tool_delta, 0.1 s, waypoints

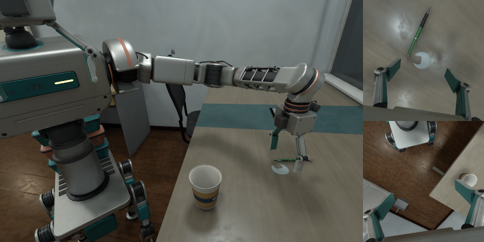R -264 93 348, 0 100 0, 85 0 52, 144. L 318 425 492, -1 100 0, 17 0 -99, 113. Camera 485, -4 46 88, 100 8 0

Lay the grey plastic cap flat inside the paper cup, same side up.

R500500500 L500501507500500501500
